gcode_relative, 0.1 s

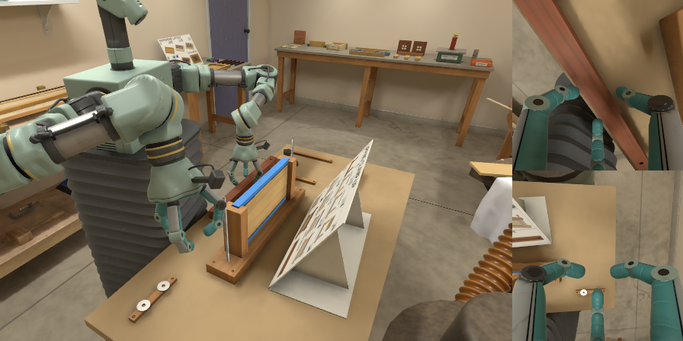R 432 -444 270, 27 -16 -95, -70 -71 -7, 40, tips 0 -28 133, 24 14 132, -24 14 133. L 349 140 37, 0 0 -100, 97 -25 0, 62, tips 0 39 147, 34 -20 146, -34 -20 146. Base. Camera 642 -817 651, -22 84 -50, 97 26 0

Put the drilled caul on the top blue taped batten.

T1 G91 G1 X0.0 Y0.0 Z0.0 A0.0 B0.0 C0.0 S40.1
T2 G91 G1 X0.0 Y0.3 Z-0.9 A0.0 B0.0 C0.0 S62.7
